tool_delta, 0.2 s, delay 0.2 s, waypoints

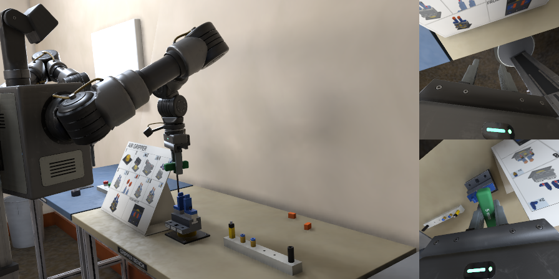R -124 285 1391, 0 100 0, -37 0 93, 21. L -446 273 1532, 0 100 0, 9 0 -100, 44. Base. Camera 500, -1 14 99, 100 7 0

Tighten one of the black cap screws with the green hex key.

R502504500500499384479 L500500500501500501500 B500500500
